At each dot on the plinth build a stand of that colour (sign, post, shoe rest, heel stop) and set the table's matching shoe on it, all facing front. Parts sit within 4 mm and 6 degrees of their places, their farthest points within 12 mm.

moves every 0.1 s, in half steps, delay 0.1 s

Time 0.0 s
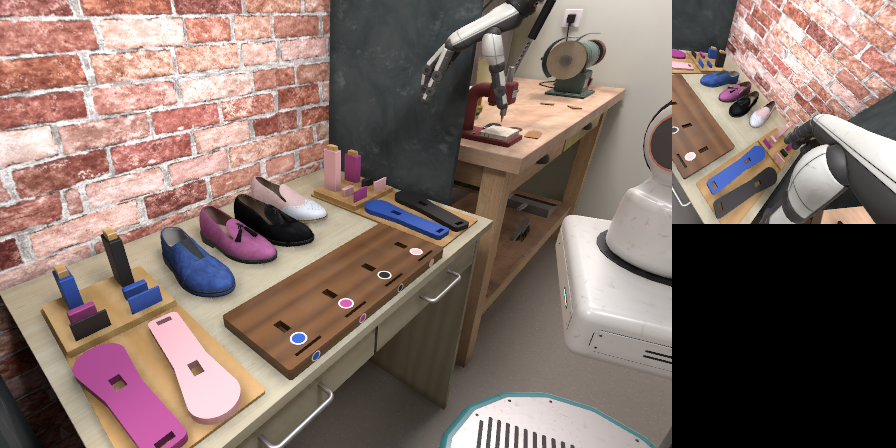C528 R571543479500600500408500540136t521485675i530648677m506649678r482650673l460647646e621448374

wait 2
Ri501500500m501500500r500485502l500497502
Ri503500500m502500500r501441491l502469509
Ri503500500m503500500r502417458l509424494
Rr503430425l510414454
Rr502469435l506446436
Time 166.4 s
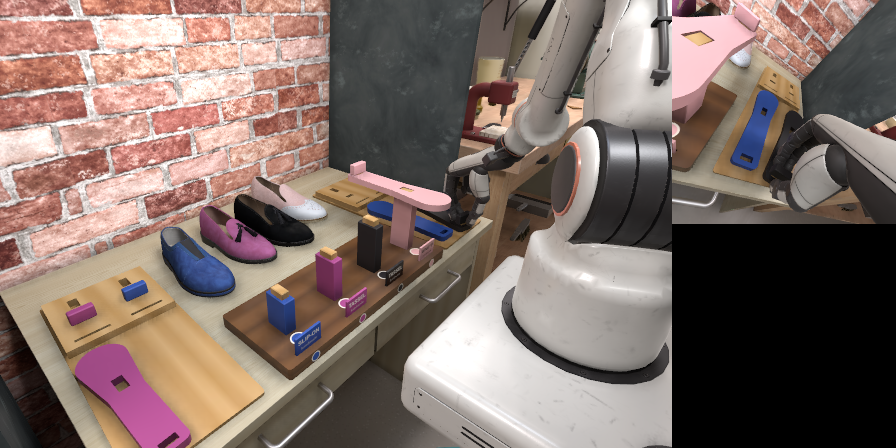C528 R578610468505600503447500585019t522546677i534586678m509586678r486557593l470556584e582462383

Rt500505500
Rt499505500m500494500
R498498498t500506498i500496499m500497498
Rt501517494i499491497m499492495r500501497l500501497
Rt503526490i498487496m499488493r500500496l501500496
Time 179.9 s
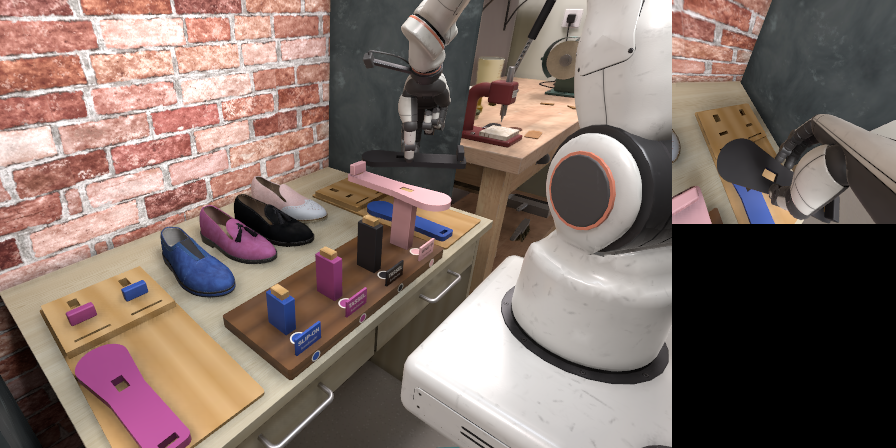C528 R542572479499599490515510598035t520537676i533593677m509594677r485560580l469559572e564453366

R461452461495452503500
R460456457496450501500
R459464452496448501500
R458468448496446501500
R458474446498446502500
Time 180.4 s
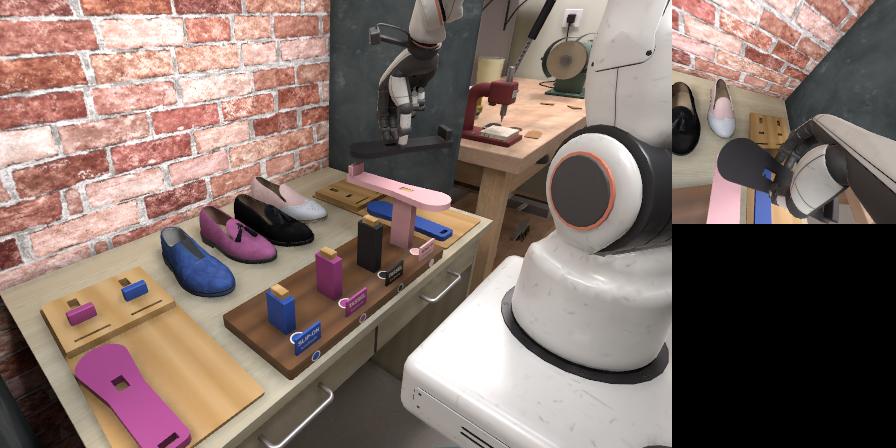C528 R532561467506599488467513594035t521538676i533594678m509594677r486561580l469559572e566450355

R457480442499444504500
R459488442499442504500
R461492443499442504500t506528491m499488496
R465498443499440504500
R468500446501440506500
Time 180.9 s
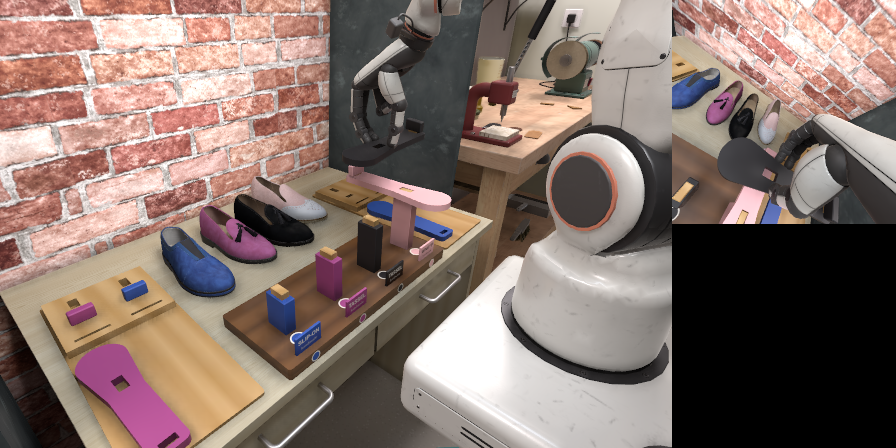C528 R521559452511599494423512562035t522537676i533594678m509593677r486561580l469559572e568449349

R470502449500438508500
R472506449498436508500
R476512450496436507500
R480516449496434507500
R483524447496432509500
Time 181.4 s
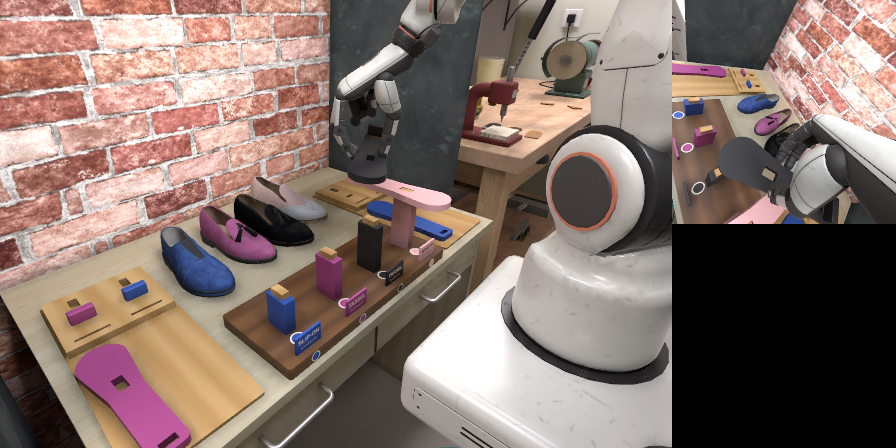C528 R514561439507600501400507507035t522537676i533594678m509593677r486561580l469559572e567449352

R486530450494432509500
R492538449494432507500
R498544451495434505500
R505552450493436503500
R507550457494446501500
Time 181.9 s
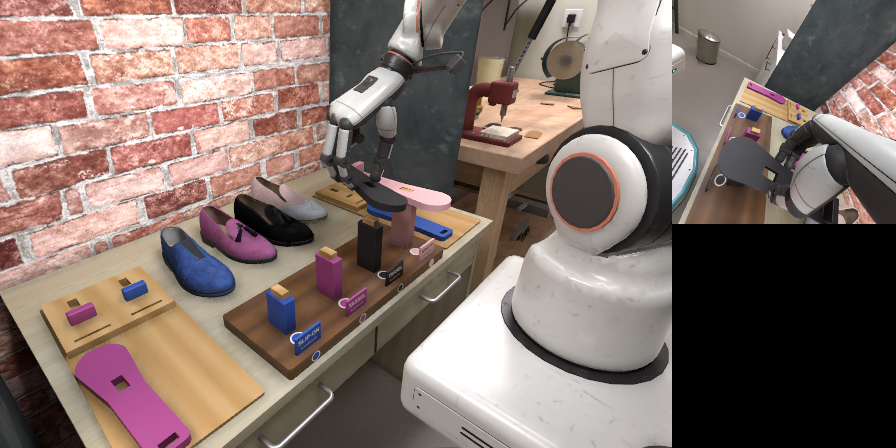C528 R512572425501600502416502446035t522537676i533594678m509593677r486561580l469559572e562452364

R507542467496460501500
R507528479496474501500
R504514489
R503504497498498500500
hold
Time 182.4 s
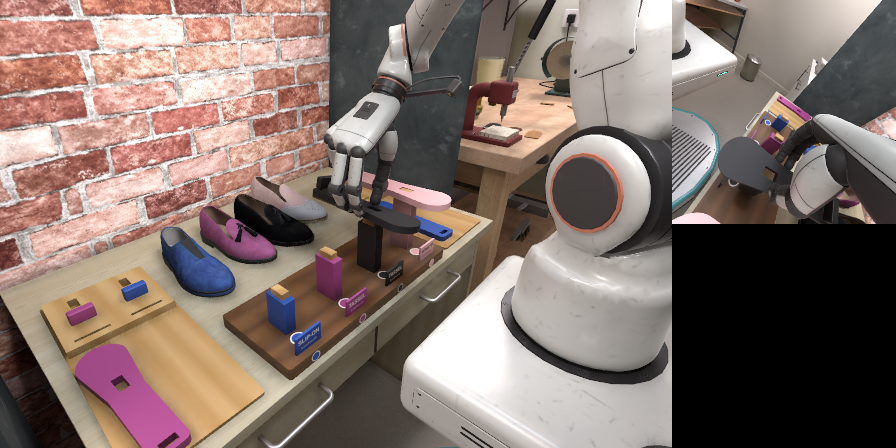C528 R513579420500600500429500430035t522537676i533594678m509593677r486561580l469559572e560455369

hold
R495496497508498491500
R489494494516498483500
R488492489519498479500
R490494490518496481500
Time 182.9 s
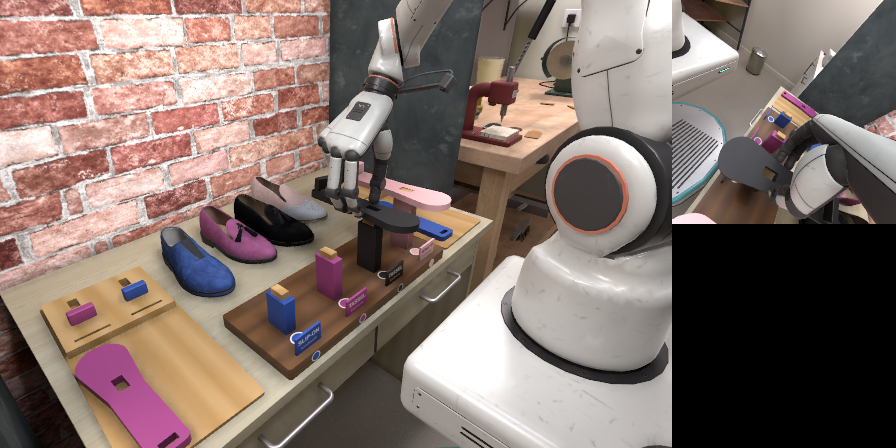C528 R512579420511599509430514430035t522537676i533594678m509593677r486561580l469559572e559453364

R495496495510498490500
R498496498
R502498500500500500500
Rt504529491i499489497m499490496
hold
